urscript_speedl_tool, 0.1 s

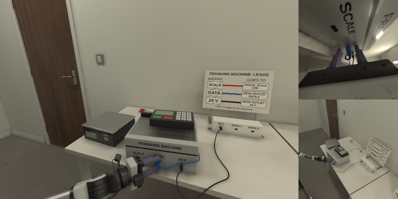R 18 414 463, 87 4 49, 5 -100 -2, 40. Base. Camera 455, -1 30 96, 100 2 0

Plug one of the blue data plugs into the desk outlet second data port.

speedl(in_tool([-0.007, 0.000, -0.005, 0.87, -0.05, 0.78]), a=5)
rq_move(158)
set_base([0.000, 0.000, 0.00])
